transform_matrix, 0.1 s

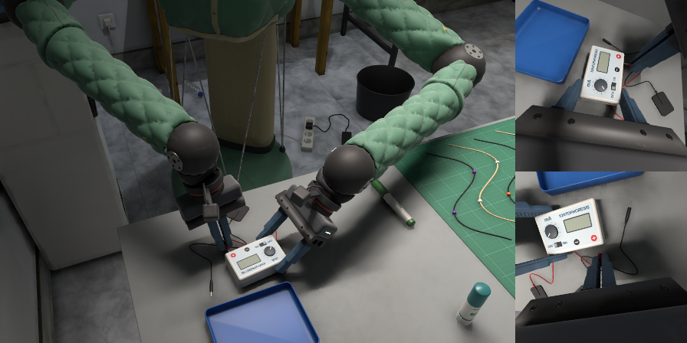R 838 356 24, 10 26 -96, 73 -67 -10, 5. L 828 451 24, 52 -48 -70, -68 -73 1, 65. Camera 1310 597 711, -68 -25 -69, -34 94 0
right matrix: 0.672 0.733 0.103 0.838 0.694 -0.672 0.258 0.356 0.259 -0.101 -0.961 0.024; gripper: 0.005
left matrix: 0.520 -0.678 0.520 0.828 -0.474 -0.735 -0.484 0.451 0.711 0.005 -0.704 0.024; gripper: 0.065

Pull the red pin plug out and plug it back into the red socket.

right matrix: 0.672 0.733 0.104 0.840 0.694 -0.672 0.258 0.358 0.259 -0.101 -0.961 0.025; gripper: 0.000
left matrix: 0.517 -0.678 0.521 0.828 -0.476 -0.735 -0.484 0.451 0.711 0.002 -0.703 0.024; gripper: 0.055
